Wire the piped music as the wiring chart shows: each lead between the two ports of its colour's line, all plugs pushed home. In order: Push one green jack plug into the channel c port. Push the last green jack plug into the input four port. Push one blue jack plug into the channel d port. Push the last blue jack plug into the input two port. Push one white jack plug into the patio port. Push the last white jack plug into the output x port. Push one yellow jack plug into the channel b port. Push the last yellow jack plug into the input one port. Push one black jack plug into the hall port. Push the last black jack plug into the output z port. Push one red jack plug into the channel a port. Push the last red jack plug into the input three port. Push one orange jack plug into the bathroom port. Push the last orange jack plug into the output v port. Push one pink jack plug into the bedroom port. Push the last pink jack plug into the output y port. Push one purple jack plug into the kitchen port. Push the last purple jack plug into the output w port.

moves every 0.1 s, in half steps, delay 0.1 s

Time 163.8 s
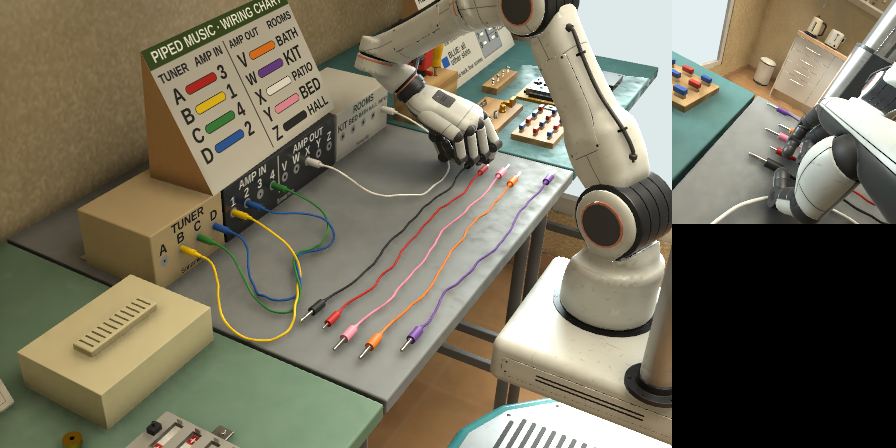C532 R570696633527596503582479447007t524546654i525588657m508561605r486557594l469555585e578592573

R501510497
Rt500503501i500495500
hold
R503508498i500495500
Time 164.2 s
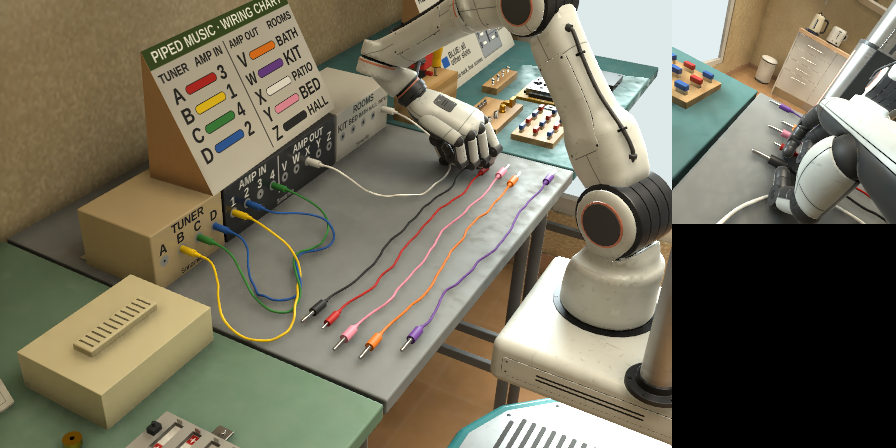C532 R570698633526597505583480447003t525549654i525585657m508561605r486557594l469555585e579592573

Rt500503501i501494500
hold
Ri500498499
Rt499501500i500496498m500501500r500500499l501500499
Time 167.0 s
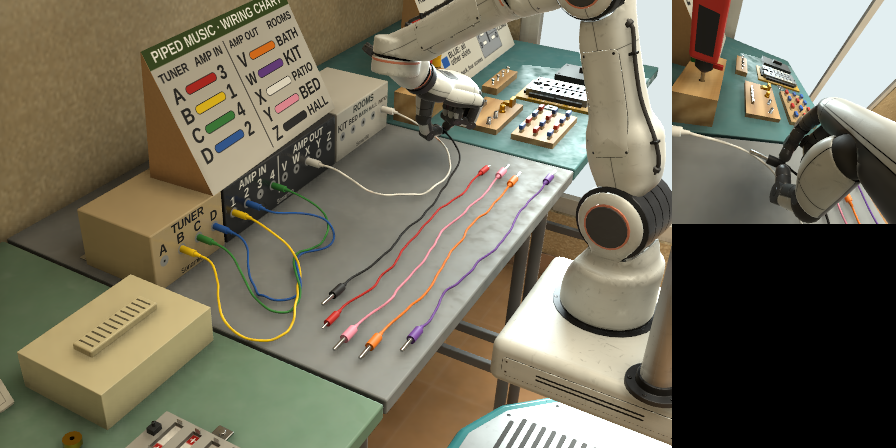C532 R557684647505597523581483556000t524551655i528578657m509564589r486561580l469559572e594576547

R487486520500458504500
R487488517499464503500
R486496516501472502500
R483504515501480502500
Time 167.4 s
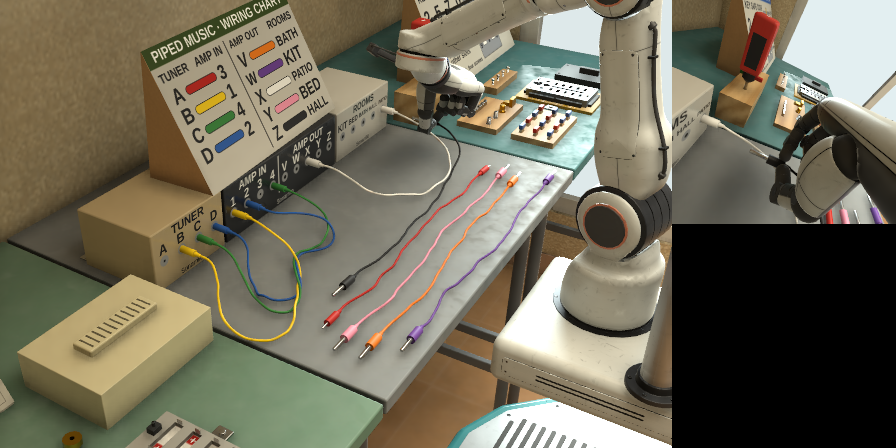C532 R552682651495597522557484580000t524551655i528578657m509564589r486561580l469559572e602574542

R487508513501490502500
R494504506501496502500t503511495i501489494
Rt502510496i500490495
Rt502506498i499494497m500500499r500501499
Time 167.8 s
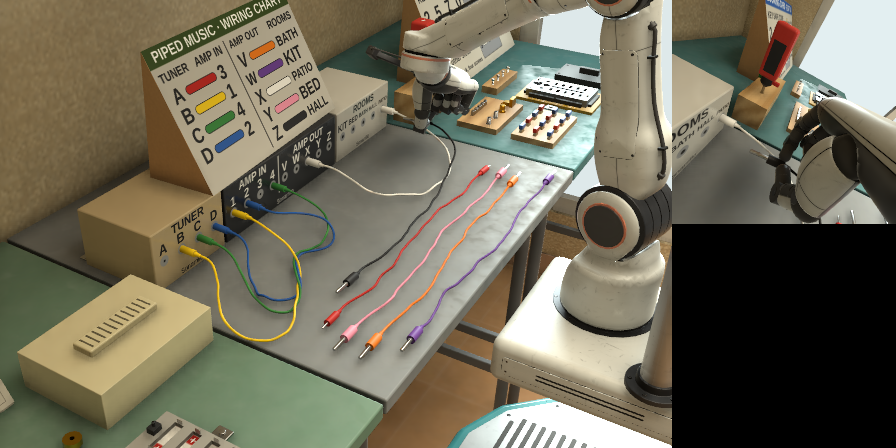C532 R550683653493597522551485584000t524551655i527578657m509564589r486561580l469559572e601574543

R503498501t502506497
hold
hold
R483508511501500502500
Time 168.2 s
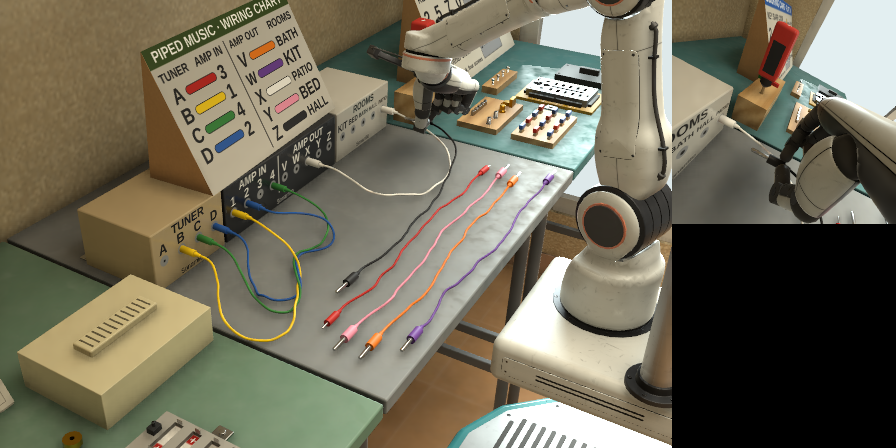C532 R550683653493597522551485584000t525551655i526578657m509564588r486562579l469559572e601574542

R464516522
R454518531501502502500
R454514531502502503500t501508496i501493496m500500501
R456510527t502509496i502492496
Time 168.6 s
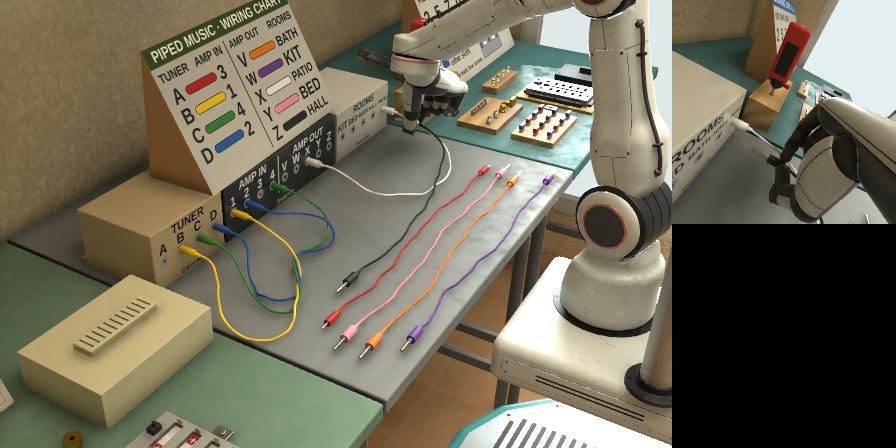C532 R542686659492597523553485584000t525551655i526578657m509564588r486562579l469559572e594577550

R463504521t502510495i502491495
R473498514t502511495i502490494
R485496510t502513494i502488493
R488498507t502512494i502489494
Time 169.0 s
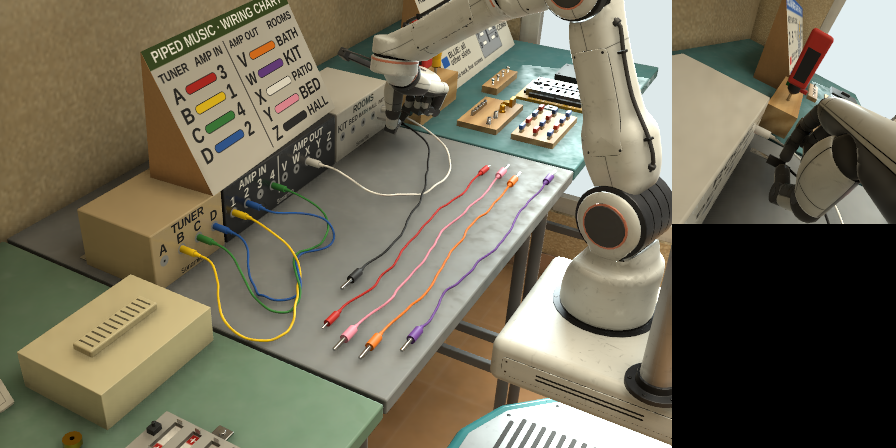C532 R535687663492597523553485584000t525551655i526578657m509564589r486562579l469559572e590579553

R490498506t501508496i501493496m500500499
R495498503t502506497i501495497
Rt502508496i501493496
R498498501t503509496i502492496
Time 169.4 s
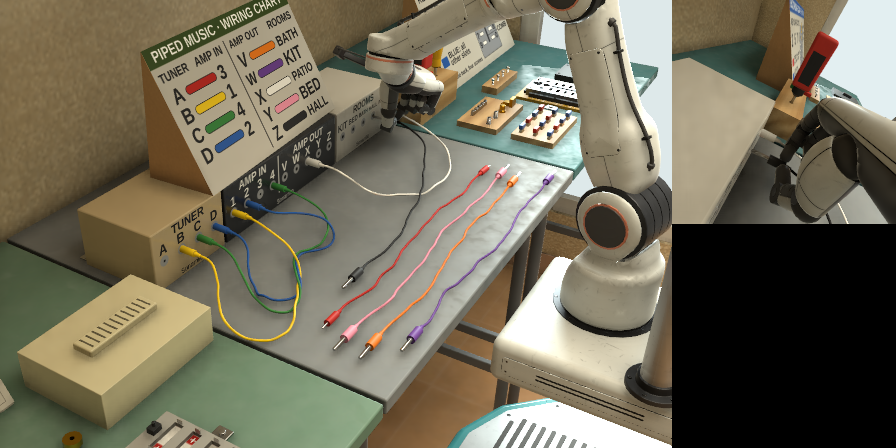C532 R533687664492597523553485584000t524551655i526579657m509564588r486562579l469559572e588580555

Rt503510495i502491495m500500501
Rt502512494i502489494
R503498498t503513494i502488493
R508498495503498501500
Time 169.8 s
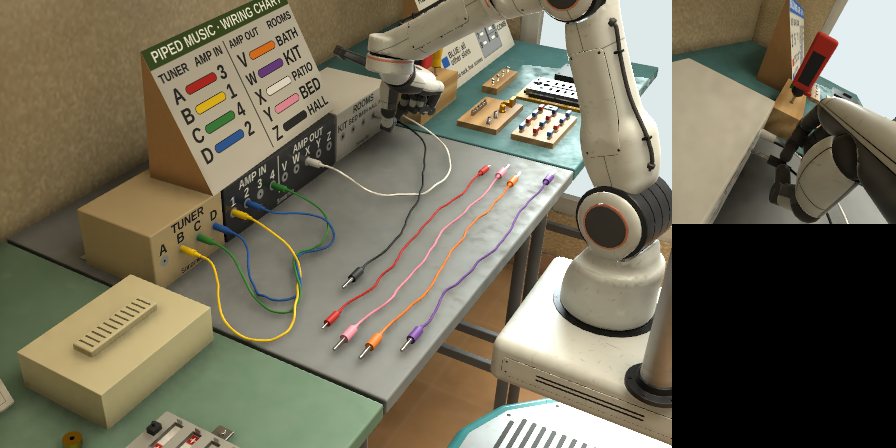C532 R533687664491597523553485584000t524551655i526579657m509564589r486562579l469559572e589579554

R510498494502496503500t502511495i502489495
R505496497503496505500t501507497i501493497m500500499
R497498502t501506497i501495497
R490498504500498500500
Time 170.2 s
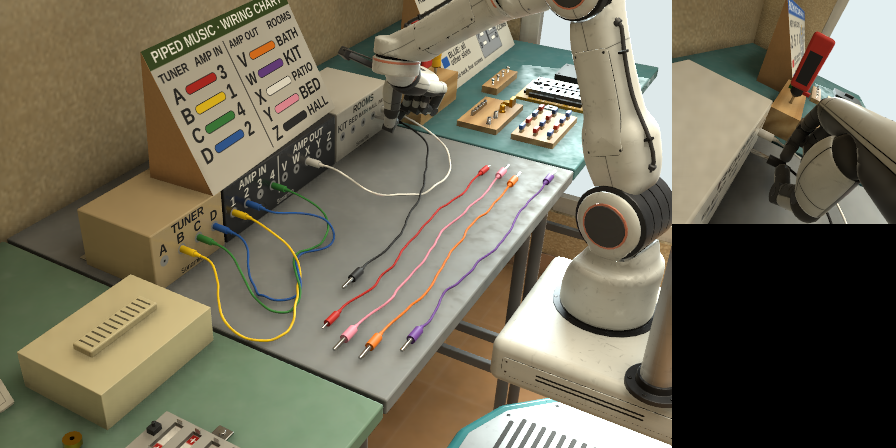C532 R534687663489596525551484585000t525551655i526578657m509564588r486562579l469559572e590579553

R492498503
Rm500500501
hold
hold
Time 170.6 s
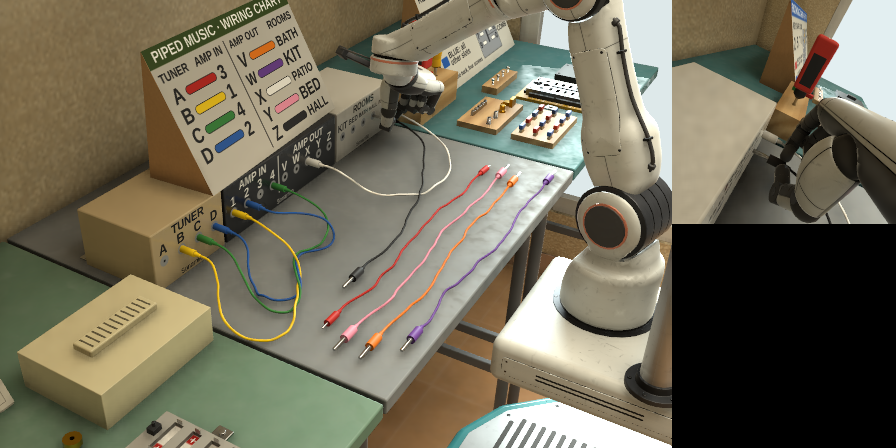C532 R533687664489596524550484585000t525551655i526579657m509564589r486562579l469559572e590579554

R497498502t501509496i501492496m500500501r499500500
R492498505t502511495i502490495
R490498506t502512495i502489495
R492498505
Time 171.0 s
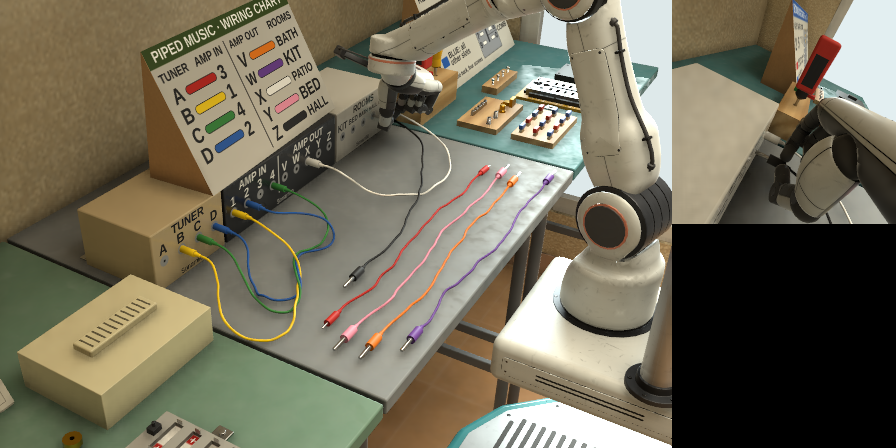C532 R531687665489596524550484585000t525551655i526579657m509564590r485561579l469559572e589580555

R493496504m500500499
R493498504t502514493i503487493
Rt503516491i503485491
Rt503518490i503482489
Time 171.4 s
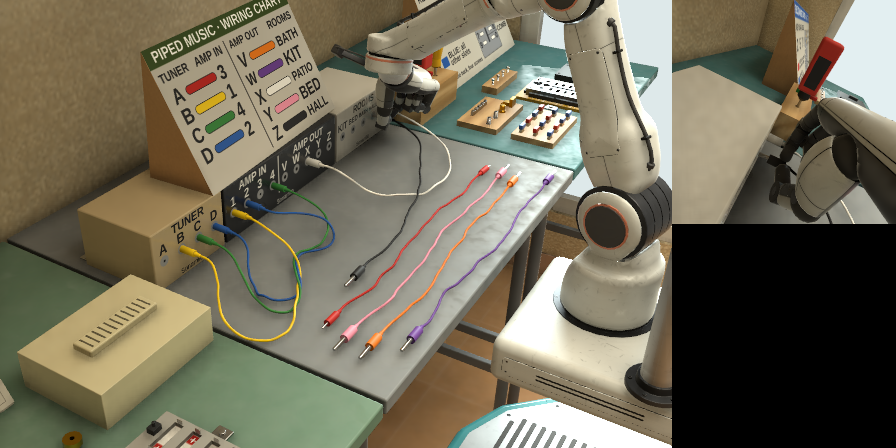C532 R530687666489596524550484585000t525551655i527579657m509564589r485561579l469559572e588580555

Rt503521489i504480488
Rt503523487i504478486
Ri503477485
Rt503521489i504480488
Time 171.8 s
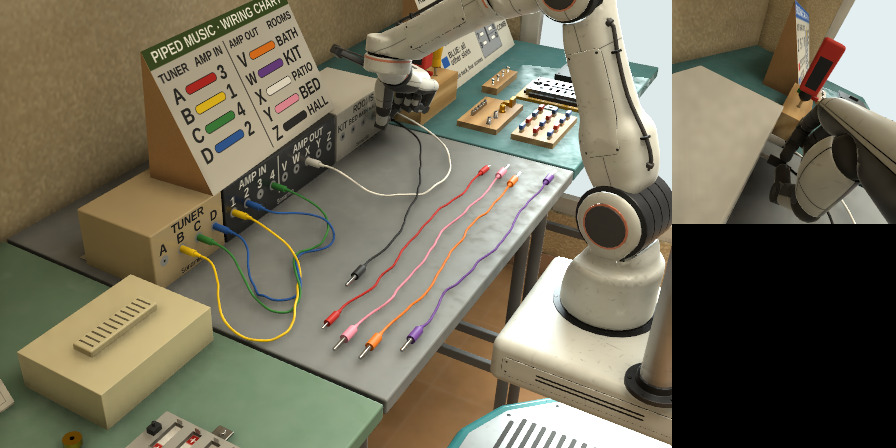C532 R530687666489596524550484585000t524552655i526579657m509564589r485561579l469559572e588580555

Rt502510495i502490495
R502498499t500499500i500499500
R503498498i500501500
Rt500498500i500502500
R503498498t500498500i500503500
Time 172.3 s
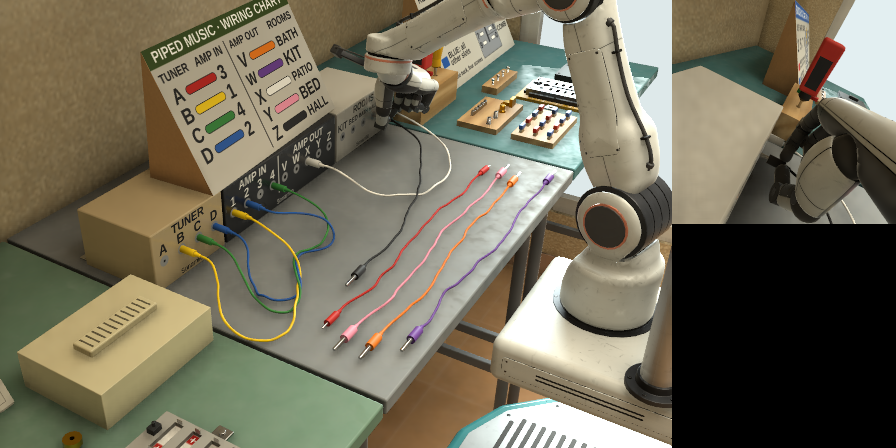C532 R530687666489596524550484585000t525550655i526580658m509564589r485561579l469559572e588580555

R505498497t500497500i500503500
R508498495i499505500m500499504r500499502l500499502
R510500494t500500499i499503499m500498509r500500505l501496504
R513500494498500501500m500497511r500499506l501498507
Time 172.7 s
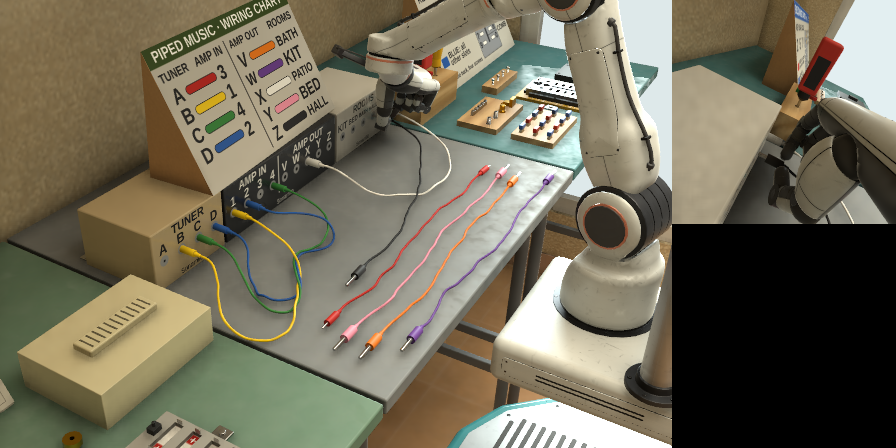C532 R531687665489596524550484585004t524548655i526584658m509563590r485561580l469559573e589580555

R513498494494502501500t500502500i500499499m500499512r500497512l501498510
R512498497483502503500t500506500i501495500m500501508
R512502500474502507500t500505500
R507502500478502507500t500504500i501495500
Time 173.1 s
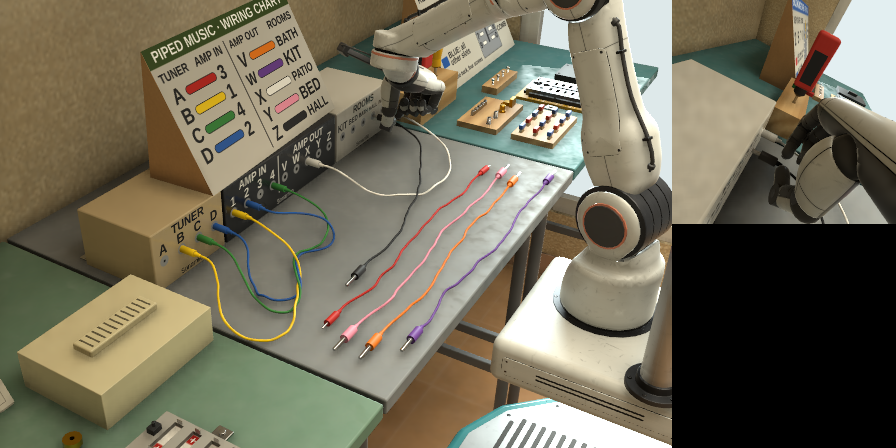C532 R533687664488597519551490585001t525550655i526584657m509561604r486558593l469555584e590579554

Rt500503500i500495500
Ri500495500
R503498498500500500500t500503500i501495500
R502496499t500504500i501495499
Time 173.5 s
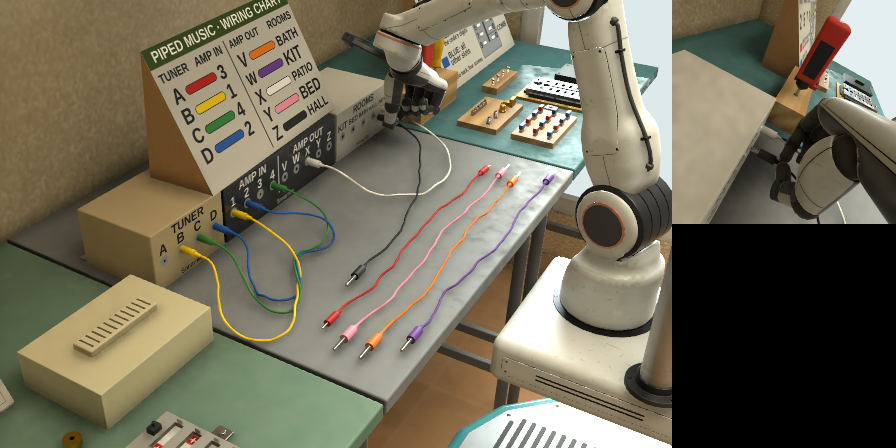C532 R534688663485598510552500585000t525555655i526577657m509562605r486557594l469555584e591579556

R500494500t500504500i500499500
R495494503t500501499i500498499
R492494505t500504497i500495497m500500499r500500499l501500499
R488496507i501494497m500500496r500500496l501501497
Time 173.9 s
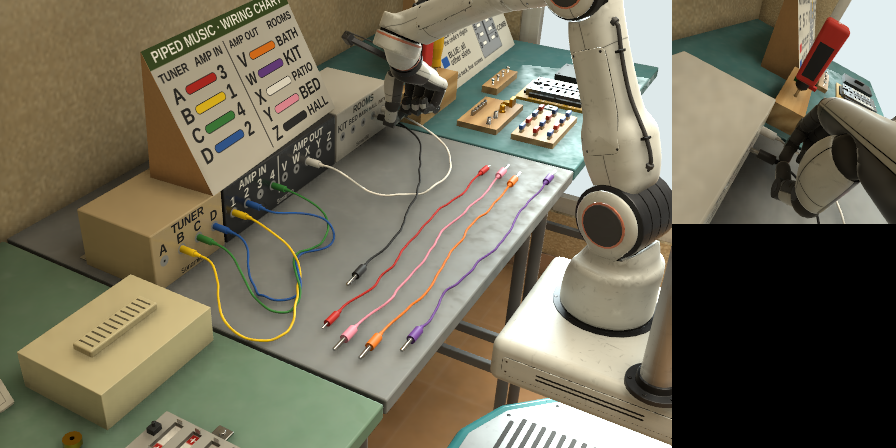C532 R533687664485598509552500585000t524556655i527575657m509562605r486557594l469555584e590580556

R488496507m500499495l501501496
R486498508t501506497i501494497m500500495r500500496l501501496
R484498508t502507497i501493497m500500495r500500496l501501497
R480496510i501493496m500500496r500501496l500501497
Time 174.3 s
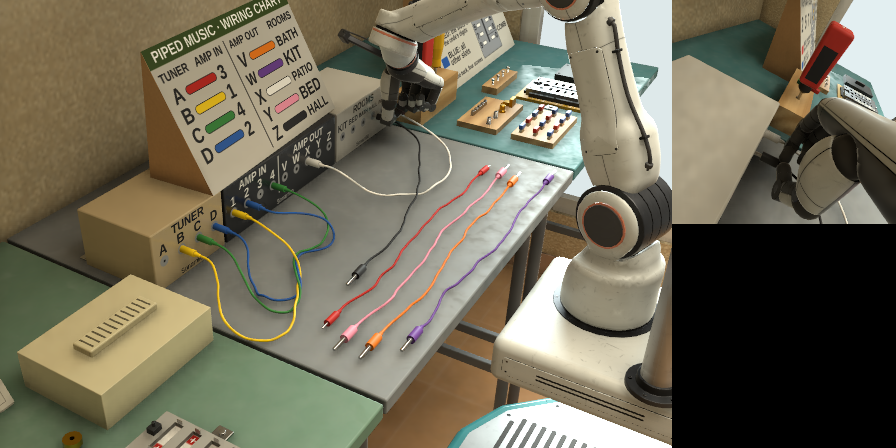C532 R532687665485599509553500585000t523555655i526575657m509562599r486557589l470556580e589580557

R478496514t502508497i501492496m500500496r500501496l500501497
R483498511t502509496i502492495m500500496r500501496l500501497
Ri502491495m500500496r500501496l500501497
Rm500501496r500501496l500501497
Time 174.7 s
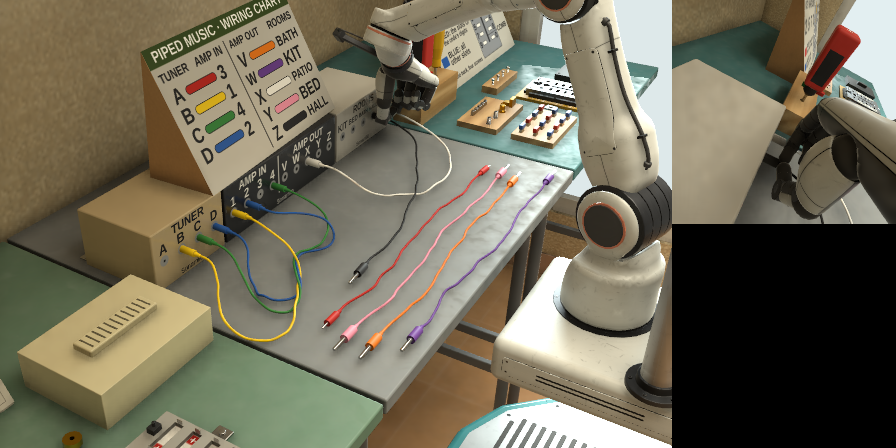C532 R530687666485599509553500585000t523555655i526575658m510562594r486559584l469558576e588581559

hold
Rm500501498r500501498
R495498503t501504498i501496498m499500500r500501500
R498498501t500499500i500501500m500499501r500500501l500500501
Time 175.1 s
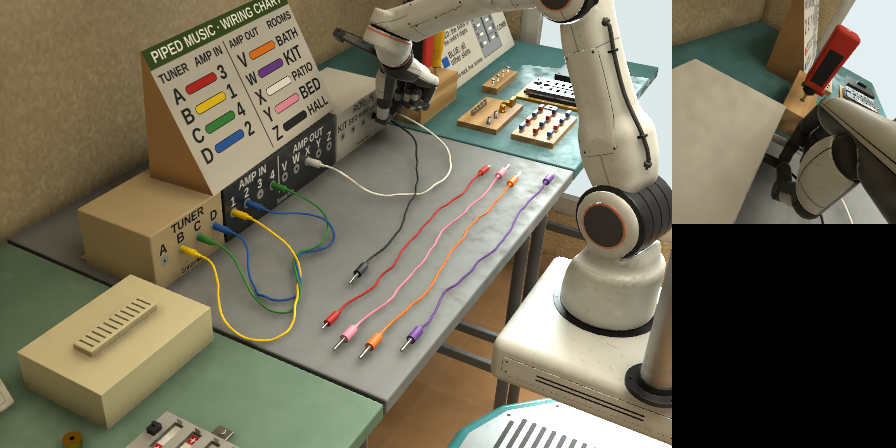C532 R530687666485598509553500585000t523555655i526575658m510563590r486560580l469559573e588581559

R502498499
R503498498t500498500i500502500
R509486492500498500500t500497500i500503500
R517468482500496500500t500496500i499504500
